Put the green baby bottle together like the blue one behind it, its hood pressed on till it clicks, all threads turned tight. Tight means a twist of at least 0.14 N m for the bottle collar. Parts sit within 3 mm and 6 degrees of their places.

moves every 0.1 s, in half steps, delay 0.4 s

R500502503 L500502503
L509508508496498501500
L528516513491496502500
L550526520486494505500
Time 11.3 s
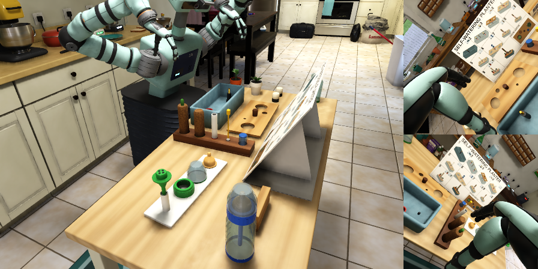C531 R466562493500600500581500441081t513490603i518589604m503590605e379550514 L528556532500600500419500559081t513510603i518411604m503410605e548528608

L569536527480490507500
L582544532478488509500
L589548534475486508500
L590550533474486510500
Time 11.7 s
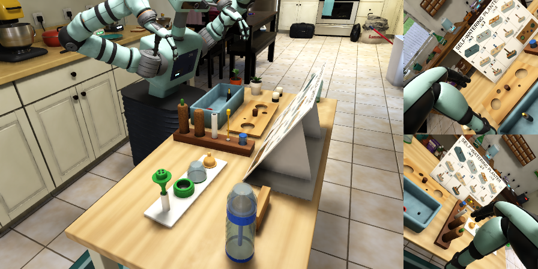C531 R466562493500600500581500441081t513490603i518589604m503590605e380550514 L532558533499600495418502557081t513510603i518411604m503410605e552530610

L591552534474486510500
L591552534474486510500e548578572
L593552533474486510500
L593552533474486510500
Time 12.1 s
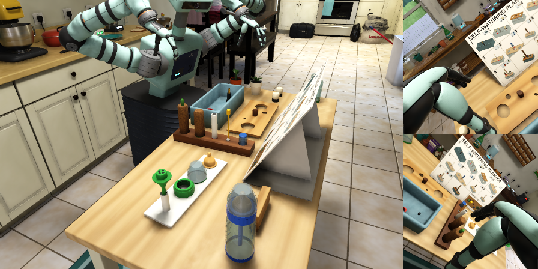C531 R466562494500600500581500441081t513490603i518589604m503590605e379550514 L553569539493596474412506547081t513510603i518411604m503410605e570545627

R497502503 L591554534473486508500
L591554534473486508500
L590552533474486510500
L590552533472484511500
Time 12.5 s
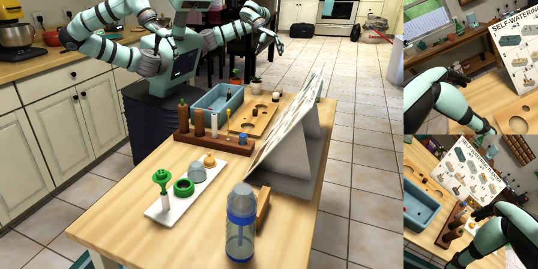C531 R466562494500600500581500441081t513490603i518589604m503590605e379549514 L571578545489590457408507538081t513510603i518411604m503410605e578558639

L590554533471484510500
L590554533473486508500
L592552531473486508500
L585550529474486507500
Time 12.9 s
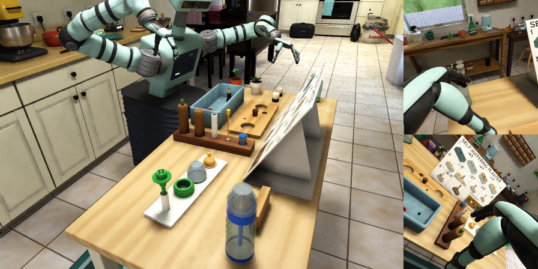C531 R466562494500600500581500441081t513490603i518589604m503590605e379549514 L591589551488578439404506526081t513510603i518411604m503410605e580572656

L576546526477486507500
L564538521480488507500
L550532517483492505500
L530520513489494502500
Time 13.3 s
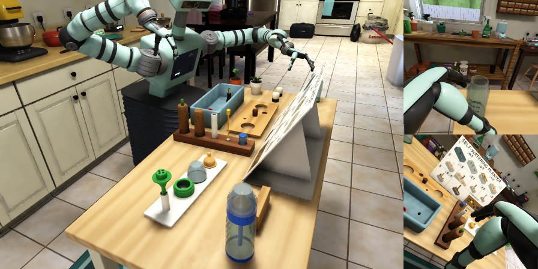C531 R466562494500600500581500441081t513490603i518589604m503590605e379549514 L612600557490563423401503515081t513510603i518411604m503410605e578583666

L511508506
hold
hold
L497502500
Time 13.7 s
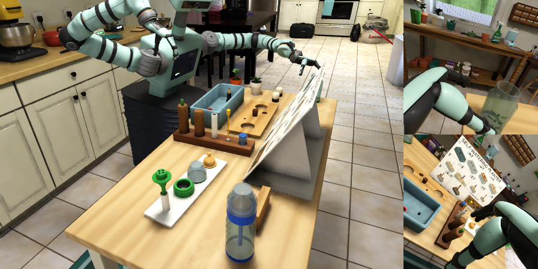C531 R466562494500600500581500441081t513490603i518589604m503590605e379549514 L625608561493551414400500508081t513510603i518411604m503410605e577591669

hold
L497502500
L496502501
hold
